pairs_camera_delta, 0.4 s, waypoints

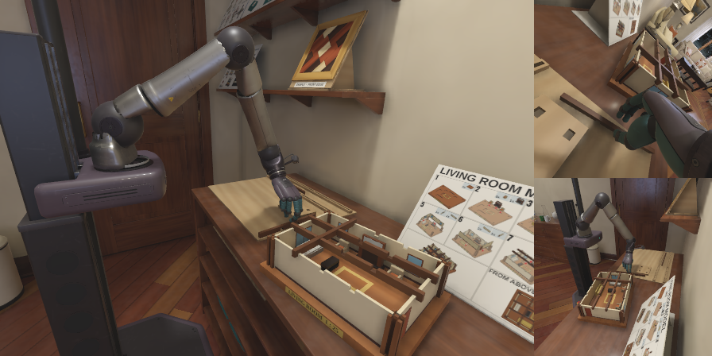R 79 130 892, -2 95 32, 58 28 -77, 20, tips 15 29 124, 24 64 125, 6 64 125, -10 40 66, -21 39 60. Base. Camera 460, 2 -95 -32

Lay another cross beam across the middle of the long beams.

position x=-1 y=+26 z=+9 grip=-12 thumb thumb_x=+0 thumb_y=+7 thumb_z=+0 index index_x=+0 index_y=-7 index_z=+0 middle middle_x=+0 middle_y=-7 middle_z=+0 ring ring_x=+0 ring_y=+0 ring_z=+0 little little_x=+0 little_y=+0 little_z=+0 | base forward=+0 left=-1 turn_left=+0.0
